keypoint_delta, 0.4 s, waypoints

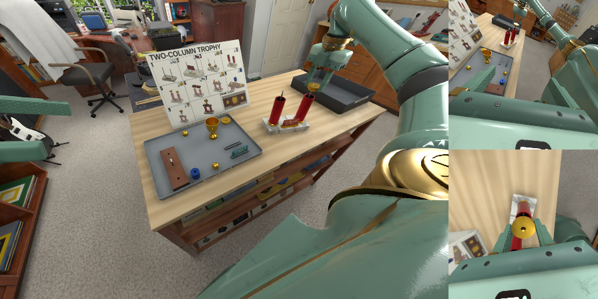R 337 266 547, -1 100 0, 57 1 -82, 45. L -233 128 153, 84 37 39, 47 -15 -87, 110. Camera 456, 0 76 65, 100 0 0

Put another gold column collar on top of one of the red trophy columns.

R500516499505500493494500509 L500500500
